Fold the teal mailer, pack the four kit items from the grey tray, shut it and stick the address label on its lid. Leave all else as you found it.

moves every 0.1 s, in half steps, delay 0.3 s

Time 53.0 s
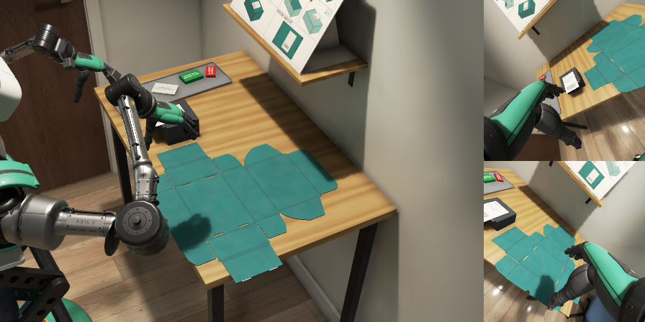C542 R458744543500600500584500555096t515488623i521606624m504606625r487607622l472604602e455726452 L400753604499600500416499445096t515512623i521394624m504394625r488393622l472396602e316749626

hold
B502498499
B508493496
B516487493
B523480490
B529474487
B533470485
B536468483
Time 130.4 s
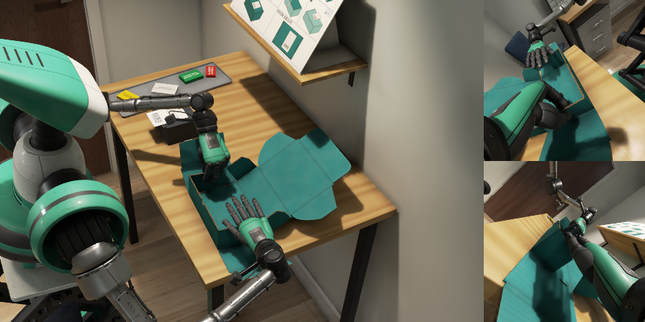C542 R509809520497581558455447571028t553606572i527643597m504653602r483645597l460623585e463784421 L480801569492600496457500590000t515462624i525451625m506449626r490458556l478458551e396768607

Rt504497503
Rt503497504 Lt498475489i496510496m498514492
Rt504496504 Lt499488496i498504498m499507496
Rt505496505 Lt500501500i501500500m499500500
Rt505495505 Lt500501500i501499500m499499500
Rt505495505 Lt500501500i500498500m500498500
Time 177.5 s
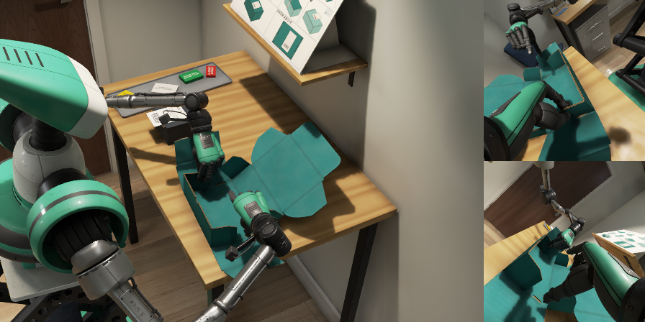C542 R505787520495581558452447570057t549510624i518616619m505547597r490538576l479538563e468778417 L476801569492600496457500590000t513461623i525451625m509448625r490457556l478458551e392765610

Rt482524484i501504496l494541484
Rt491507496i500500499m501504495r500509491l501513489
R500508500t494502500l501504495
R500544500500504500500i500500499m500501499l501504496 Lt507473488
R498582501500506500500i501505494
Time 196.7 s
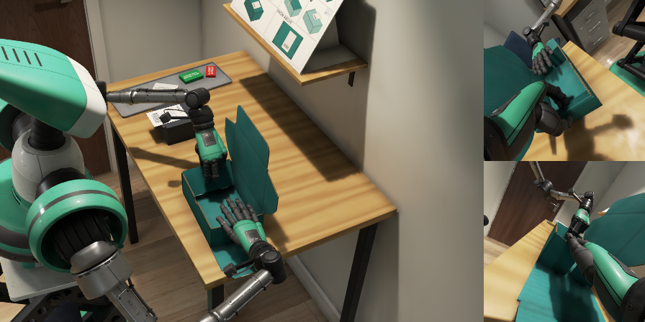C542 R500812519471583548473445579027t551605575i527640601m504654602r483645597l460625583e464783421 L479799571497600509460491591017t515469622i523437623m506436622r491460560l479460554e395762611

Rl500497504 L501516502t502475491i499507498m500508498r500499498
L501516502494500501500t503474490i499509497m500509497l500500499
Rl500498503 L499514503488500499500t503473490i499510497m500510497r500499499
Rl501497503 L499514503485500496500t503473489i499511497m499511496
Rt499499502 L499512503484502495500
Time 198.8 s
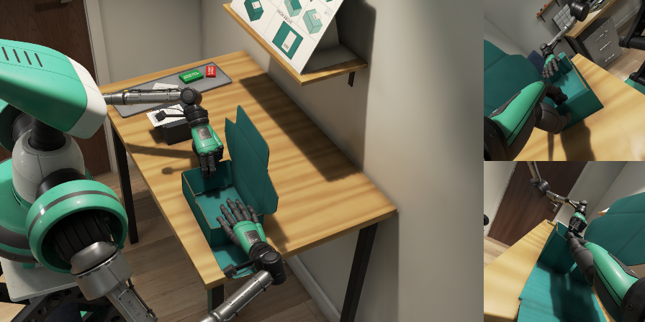C542 R499813519470583547473445579026t551607572i526641601m504654602r483645597l460624582e464783421 L478799573509598482462520590011t515463622i524437624m506437624r490457556l478458551e386765612

L504520491533500517500
Rt500497505l500498503 L504524494527502513500
Rl500498502 L503530496
Rt500497505l501498503 L502536499504500504500t504474488i498510497m499509496
L501540502
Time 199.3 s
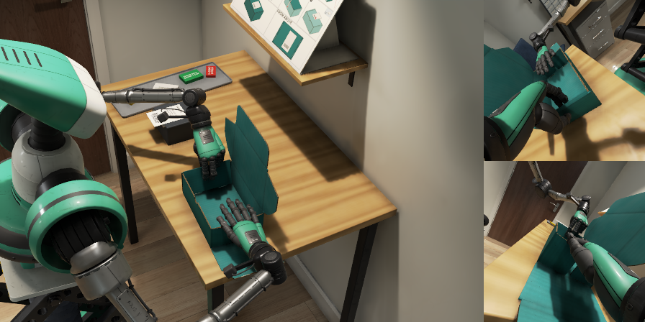C542 R499812519471583548473445579026t550606573i526641601m504654602r483645597l460624584e464783421 L479800572500600503460497592010t515464622i524439623m506439622r490457556l478458551e393762612

L501540502
L502542499
Rt500498503l500497503 L502534499
L500524500
L500516500
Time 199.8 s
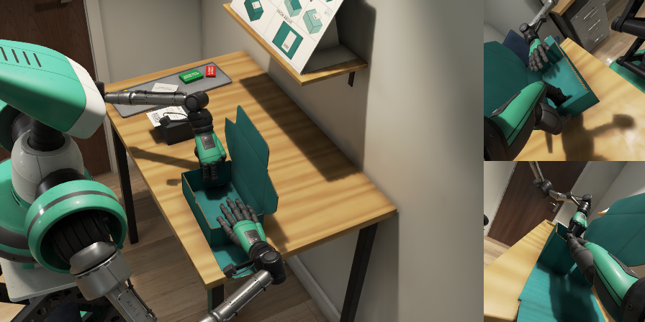C542 R499812519471583548473445579027t550605575i526641601m504654602r483645597l460623584e464783421 L479802572499600507461493592007t515464622i523442622m505442620r490456555l478458551e393762611

Rl500498503 L500506500
Rl500498503 L502500499496500502500
Rl500498502 L503494496493500499500
Rt500499503l500498502 L503492496487500497500t504471488i499511497m500509498
L502494499484500495500
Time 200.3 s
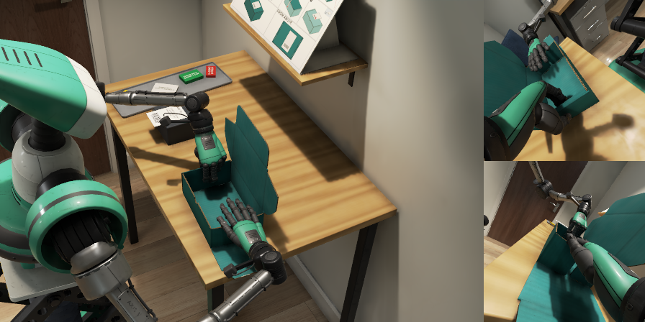C542 R500812519471583548473445579027t550605575i526641601m504654602r483645597l460623585e464783421 L478802572498600507461493592007t515464622i523442623m505442621r490456556l478458551e393762611

L500498500481500494500t504471487i499511496m500510497
Rt499498503 L500498500479500493500i498511495m500510495
Rt497499503 L501498502478500491500
Rt499498503 L500498504475500490500
L500498504479500493500
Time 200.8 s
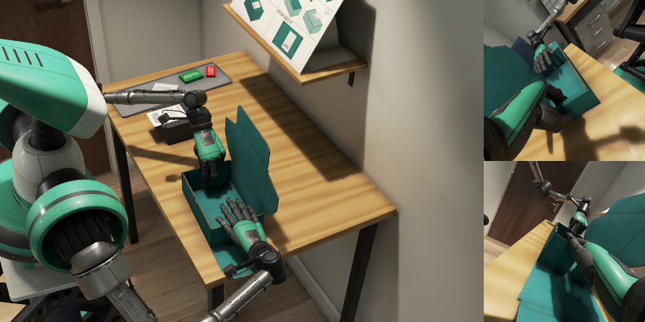C542 R500812519471583548473445579027t553605574i526641600m504654602r483645597l460622585e464783421 L478801572502600496461505592006t515464623i523442624m505442623r490456556l478458551e390764611

hold
Rt501497504
L503500501
Rt500497504l499499502
Rt500498504
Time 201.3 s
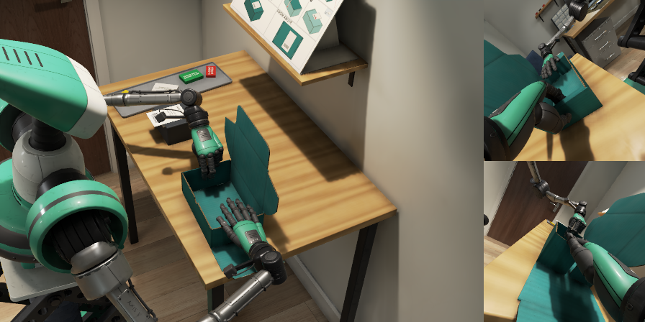C542 R500812519471583548473445579027t551605574i526641600m504654602r483645597l460623585e464783421 L478800572508598482462520591007t515464623i523442624m506442623r490456556l478458551e386766611

Rt499498503
Rt499499503 L503502501504498504500
Rt499499502l500496505 L504504498519498511500
Rl500495505 L504506496530498514500t504471486m500511493
Rl500495505 L505510493532500515500t504469486i498514495m500514493e534480501
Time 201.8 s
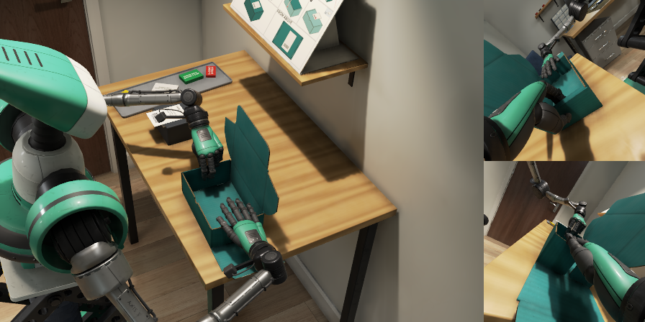C542 R500812519472583548473445579028t551605575i526641600m504654602r483645597l460625583e464783421 L478800572508598483462519591006t515464623i523442624m506442623r490456556l478458551e387765611

L506512495524500512500
Rl500499501 L504514498513500507500
Rl500499501 L502522499t504468485i499511496m498512495
L500528500
Ri500499500 L501534502t504468484m498509496
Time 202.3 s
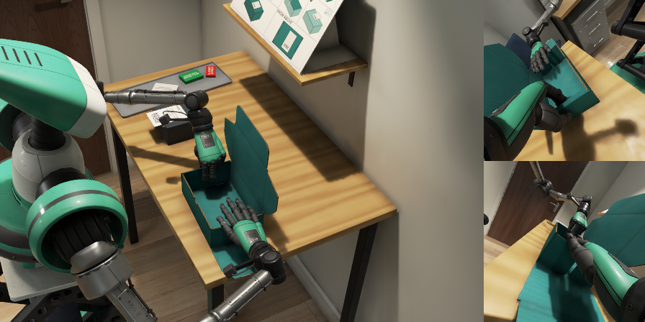C542 R500812519471583548473445579027t550605574i526641600m504654602r483645597l460621586e464783421 L478802572498600506461493592004t516464624i522444623m508444622r490456556l478458551e393762611

L503538501
hold
Ri501505494 L502526499499500503500
L500516500
Rl501499502 L502508499
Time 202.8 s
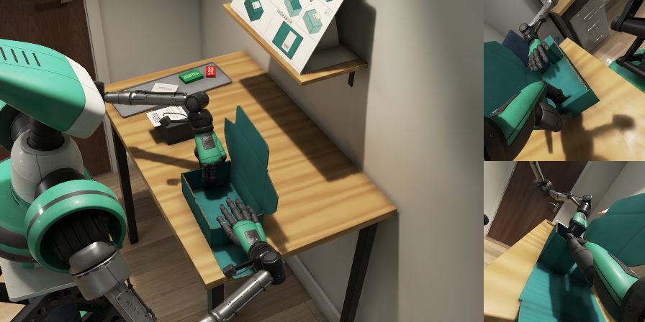C542 R499812519471583548473445579025t550606574i526638604m504654602r483645597l460622586e464783421 L478803572499600507461493592003t516463623i524445623m506445621r490456555l478458551e393762611

Ri500504495 L502502499496500502500
Rl500499502 L503496496493500499500
Rl500499502 L503494496489500496500
L502494499486500494500
L502496499480500492500
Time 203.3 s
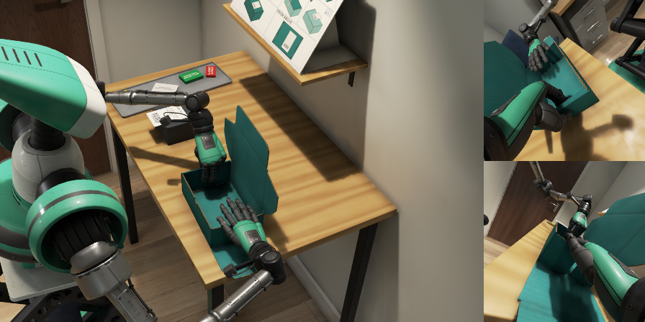C542 R500812519471583548473445579027t551605574i527641601m504654602r483645597l461623585e464783421 L478802572498600506461494592003t516463623i524445624m506445622r490456556l478458551e393762611

Rl500496504 L501498502478500491500
Rt500499502l499496505 L502498504478500491500
Rl499497503 L500498504476500492500
L502498504479498495500
L502500504487498497500i497511495m499511494
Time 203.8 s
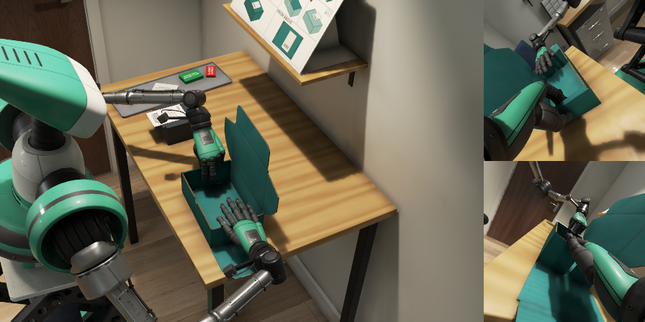C542 R500812519472583548473445579027t551605574i526641600m504654602r483645597l461623585e464783421 L478801572504600492462509592004t516463624i524444624m506444623r490456556l478458551e388764611

hold
Rl499497503
Rl499498502 L503500501
Rl500497503
Rl500498502
